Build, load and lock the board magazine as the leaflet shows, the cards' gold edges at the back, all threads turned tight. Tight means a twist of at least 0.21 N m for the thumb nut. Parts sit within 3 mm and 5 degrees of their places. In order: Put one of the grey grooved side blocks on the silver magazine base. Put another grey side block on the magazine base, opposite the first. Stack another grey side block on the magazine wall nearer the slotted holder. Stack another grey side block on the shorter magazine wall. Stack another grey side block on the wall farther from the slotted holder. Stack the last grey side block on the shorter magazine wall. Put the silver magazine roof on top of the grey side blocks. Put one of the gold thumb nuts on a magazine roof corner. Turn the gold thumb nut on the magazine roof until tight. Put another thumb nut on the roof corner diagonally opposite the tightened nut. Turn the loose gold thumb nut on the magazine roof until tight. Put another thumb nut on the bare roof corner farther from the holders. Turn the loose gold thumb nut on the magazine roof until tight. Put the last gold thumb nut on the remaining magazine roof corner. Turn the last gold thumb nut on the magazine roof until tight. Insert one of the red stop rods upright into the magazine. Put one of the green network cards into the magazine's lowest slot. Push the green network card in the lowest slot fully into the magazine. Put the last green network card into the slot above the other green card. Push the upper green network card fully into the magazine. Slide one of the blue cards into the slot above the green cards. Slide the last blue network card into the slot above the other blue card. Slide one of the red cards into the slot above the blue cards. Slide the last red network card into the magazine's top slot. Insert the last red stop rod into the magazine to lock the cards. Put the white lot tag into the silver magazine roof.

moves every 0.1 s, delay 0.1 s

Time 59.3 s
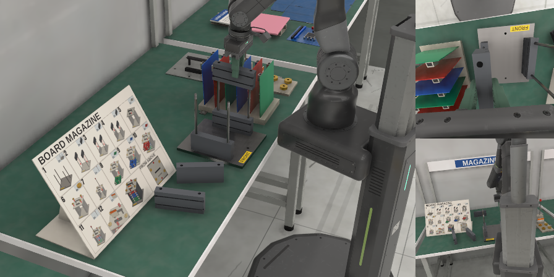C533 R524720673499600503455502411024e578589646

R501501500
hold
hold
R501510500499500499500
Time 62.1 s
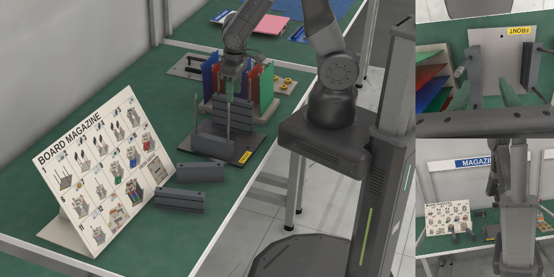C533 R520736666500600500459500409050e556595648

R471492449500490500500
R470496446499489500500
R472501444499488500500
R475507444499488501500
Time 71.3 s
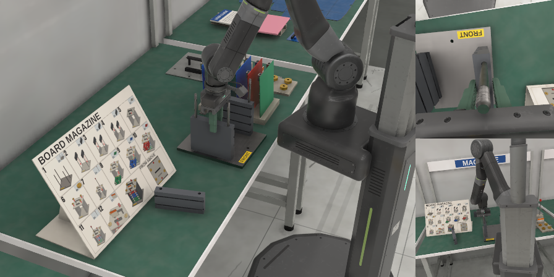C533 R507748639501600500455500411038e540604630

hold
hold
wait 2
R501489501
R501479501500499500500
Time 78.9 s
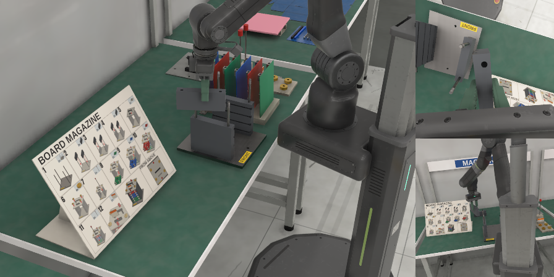C533 R500712626499600500485500401024e569591634

R508495515500518500500
R504497508501509500500
hold
R500500500500500500500
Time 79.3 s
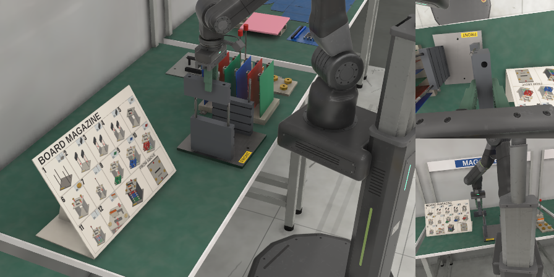C533 R503710633500600500455500411024e573590637

hold
hold
hold
R506500507
R510501513
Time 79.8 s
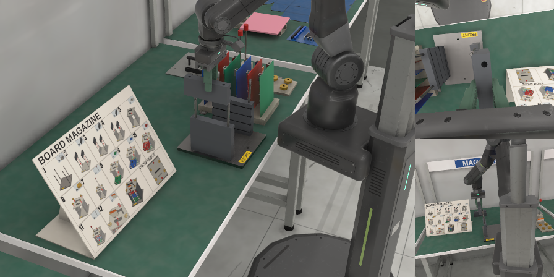C533 R503710633500600500455500411024e573590637

R511503514
R509504512
R505506507
R502507502
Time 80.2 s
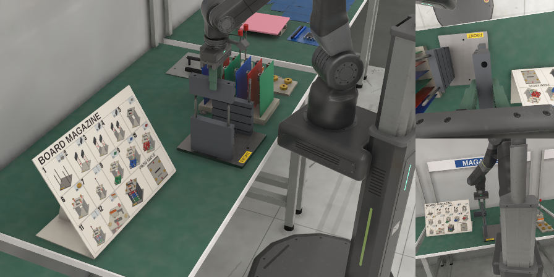C533 R507711638500600500455500411024e575590638

R500504500
hold
hold
R501499501
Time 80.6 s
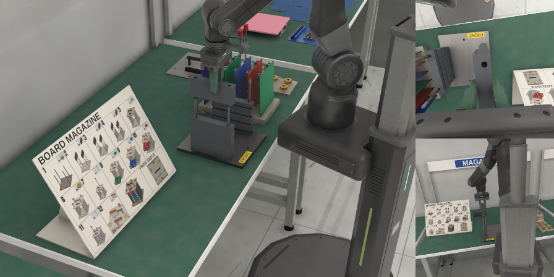C533 R507714639500600500455500411024e573590638

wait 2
R500502502497500499500
R500504504494500498500
R500506503
R501507502499500500500
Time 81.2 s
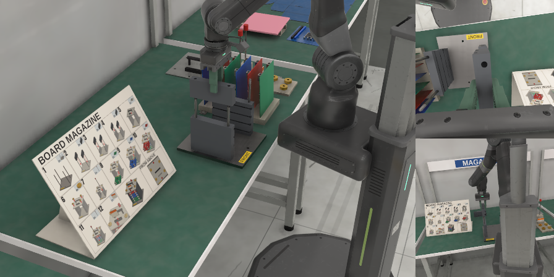C533 R507715639501600495455496411024e571590639

R501507502
R501508502501500500500
R501510501503500500500
R501510500505500501500
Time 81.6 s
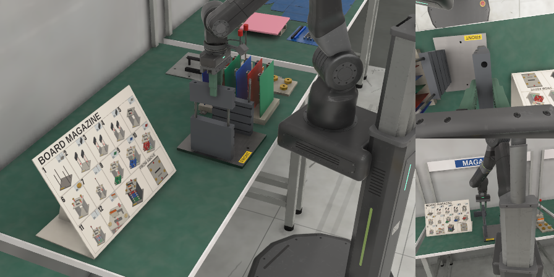C533 R507718639501600493455495411024e569591638

R501506500
hold
hold
hold
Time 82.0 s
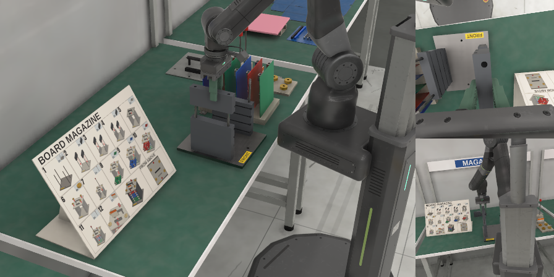C533 R507721639500600498455498411024e566592637

R501506500501500501500
R501514500502500501500
R501519500
R501519500
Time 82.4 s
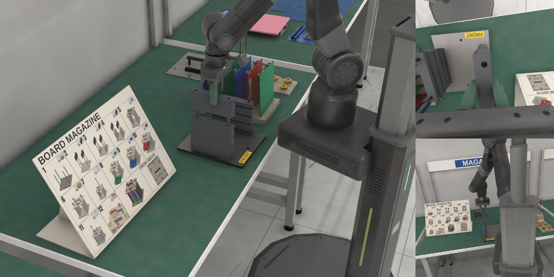C533 R507725639500600499455499411024e564592636

R501514501
R501509501
R501507501
R501506500500500500527
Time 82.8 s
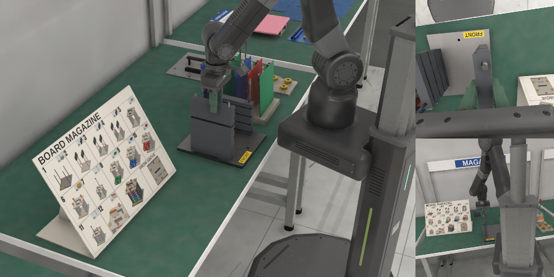C533 R507732639500600500455499411024e557595634

R501503500
hold
hold
hold
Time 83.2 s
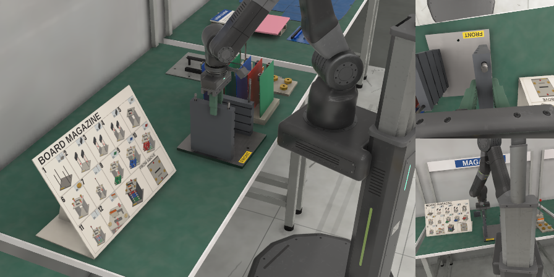C533 R507733639500600500455500411034e555595634

hold
hold
hold
R501490501
R500480501
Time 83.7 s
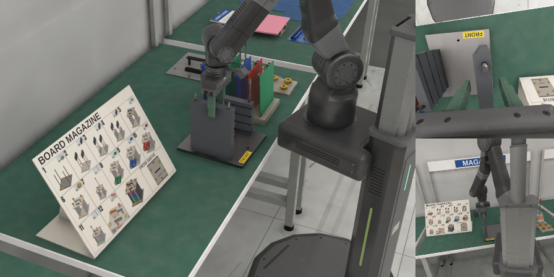C533 R507733639500600500455500411051e556595634

R497471502500498500500
R492466504500496500500
R481471509500492500500
R468480514500486500500
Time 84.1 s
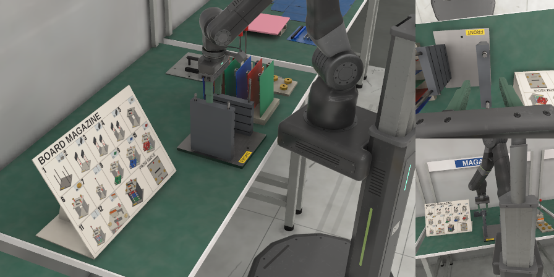C533 R504720640500600500459499409051e565592637

R456491519500481500500
R449499522500479500500
R447507523501477500500
R447512523501475501500
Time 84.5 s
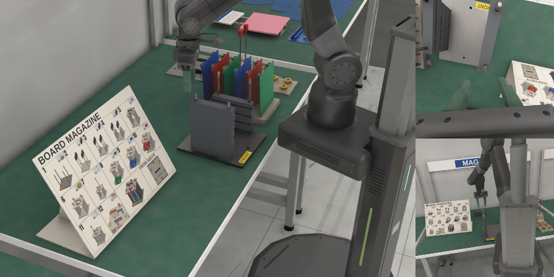C533 R484717648500600499487499401051e555595639

R449516523500474501500
R450520523500474501500
R451524522500473501500
R453527521500472501500
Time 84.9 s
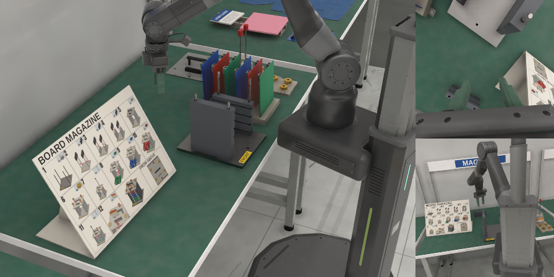C533 R461725658500600499527499404051e534606642

R456530521501472501500
R457533521501472501500
R458535520500471501500
R460535519500472501500
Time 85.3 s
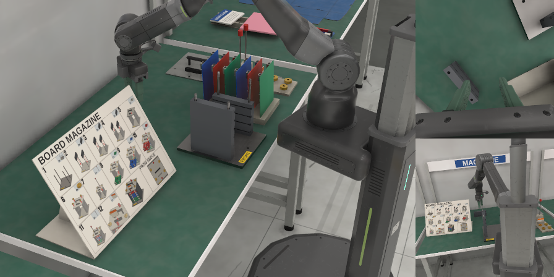C533 R440739668500600500565499424051e515623647

R464533517500474501500
R470529514501478501500
R478522510501484501500
R487514506500489501500
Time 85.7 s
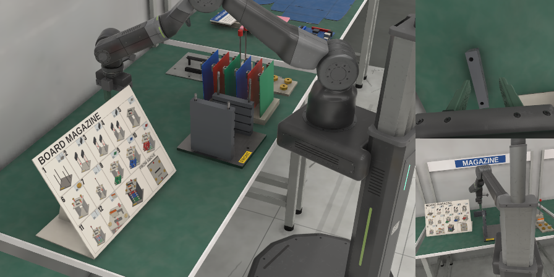C533 R425753675500600500588500453051e501643652

R494506503
R499501501
hold
hold
hold
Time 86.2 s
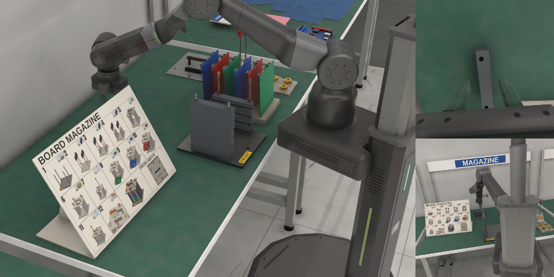C533 R422756676500600500591500459051e498648653

hold
hold
R502499499
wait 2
R501498500
hold
R501500500
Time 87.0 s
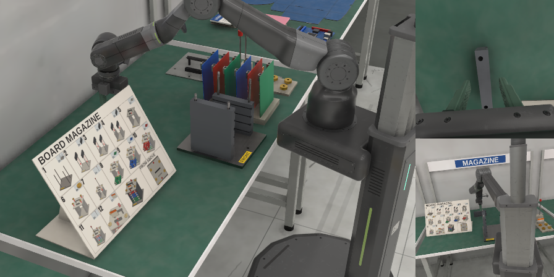C533 R423756676500600500591500459051e498648652

R501505500
R501510500
R501515500
R501518500
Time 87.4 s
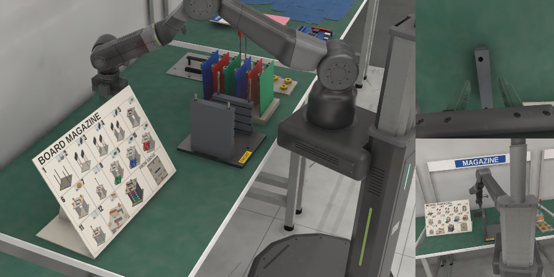C533 R422758676500600500591500459051e498650653

R501516500
R501512500
R501505500
hold
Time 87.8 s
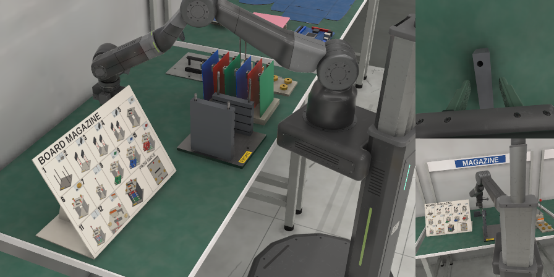C533 R422766676500600500591500459051e496654653

R502499500500500500460
R502499500500500500460
R501499500500500500460
hold
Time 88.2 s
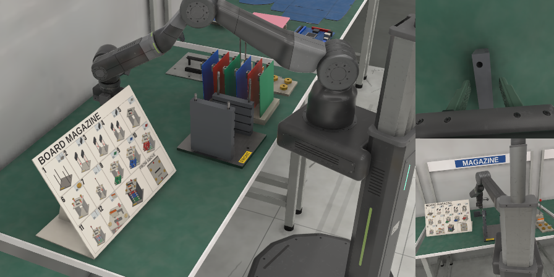C533 R422766676500600500591500459040e495654653

R501499500500500500471
hold
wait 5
R501491500
R503484500
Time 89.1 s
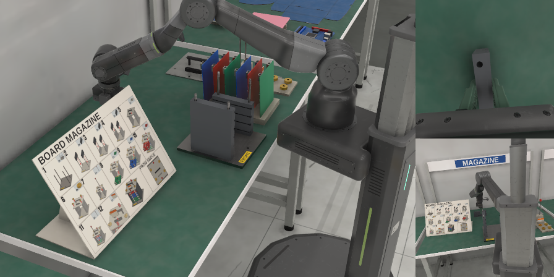C533 R422766676500600500591500459024e495655653

R511479498500505500500
R521478497500511500500
R531472495500517500500
R539468494500523500500
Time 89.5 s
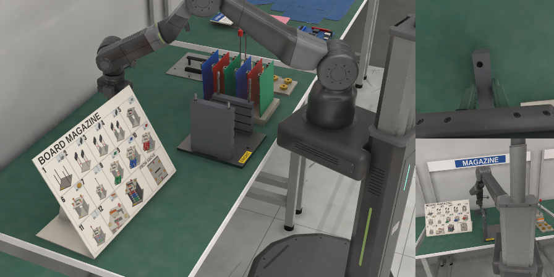C533 R428757675500600500586500448024e499646652

R545465493500526500500
R548465492500527500500
R550465492500527500500
R551465493499527499500
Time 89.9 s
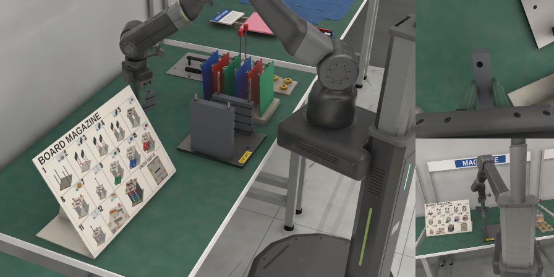C533 R448742672499600500559501419024e513625650

R552467495499526499500
R553469496500526500500
R554470496500525500500
R555471497500524499500
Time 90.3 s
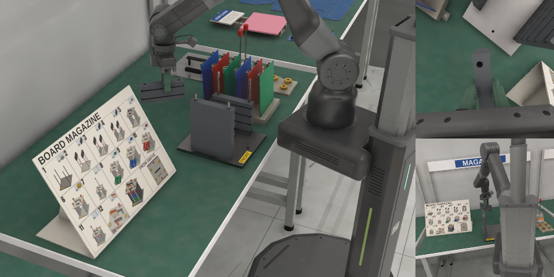C533 R471729669499600500522500402024e532608648

R556473498500523499500
R557475499500523500500
R558476500500522500500
R558478500499521499500
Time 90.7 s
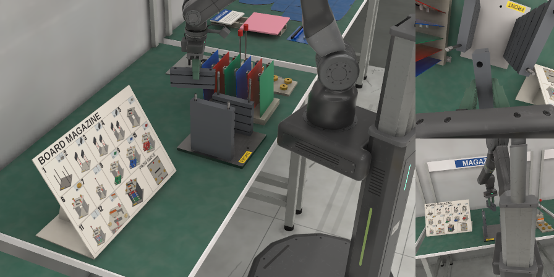C533 R495717668499600500486500401024e555595647

R553481500499519499500
R545484501500517500500
R533490503500512500500
R522496503500507499500
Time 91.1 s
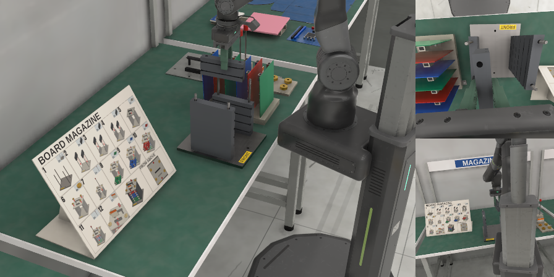C533 R517710669499600500460500409024e579589645

R511499502500504499500
hold
hold
hold
hold
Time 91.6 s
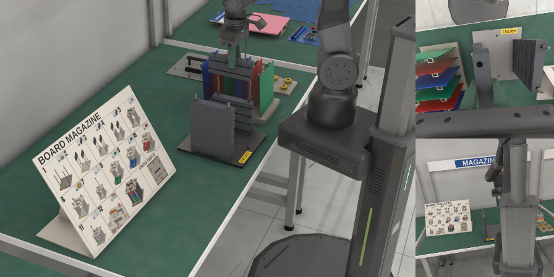C533 R521710669500600500455500411024e584588645

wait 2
R499499501
hold
R500500500
hold
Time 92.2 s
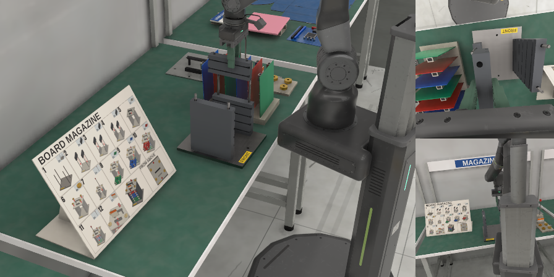C533 R521710670500600500455500411024e584588645

hold
R505500505
R509502509
R509504509
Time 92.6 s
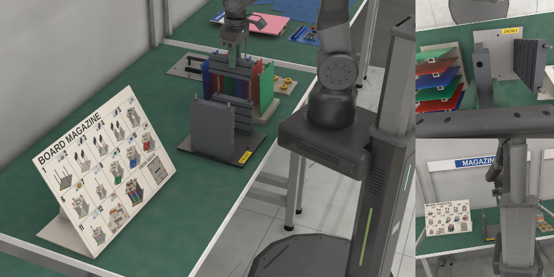C533 R522710671500600500455500411024e584588645

R506506507
R503507504501500500500
R501506501
hold
